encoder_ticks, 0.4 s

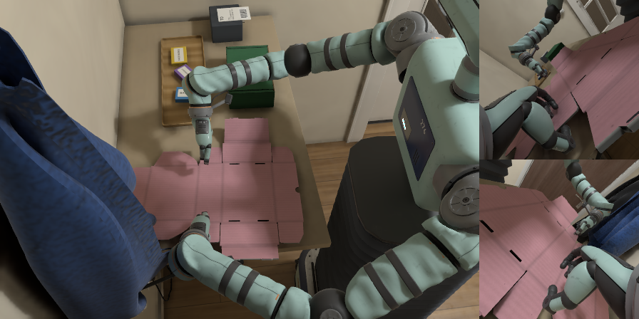R joints 53 32 -31 64 116 -94 -41, 547 -134 909, 0 10 -100, -1 100 10, 22, tips 13 15 91, 14 63 91, 5 36 63. L joints 55 35 -42 65 122 -82 -44, 545 112 909, 1 -16 -99, -2 99 -16, 22, tips 14 -16 91, 14 -63 91, 5 -37 62. Torso joints 297. Base. Camera 457 596 1881, 0 -59 -80, -100 1 -1
2645,2409,1691,2771,3373,981,1581,22,13,15,91,14,63,91,5,36,63,2671,2451,1573,2793,3440,1120,1543,22,14,-16,91,14,-63,91,5,-37,62,297,0,0,2048

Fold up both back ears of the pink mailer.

2687,2386,1643,2793,3322,985,1664,22,13,15,90,13,63,91,5,36,63,2736,2428,1507,2806,3374,1113,1655,21,14,-16,90,13,-63,91,5,-37,62,297,0,0,2048
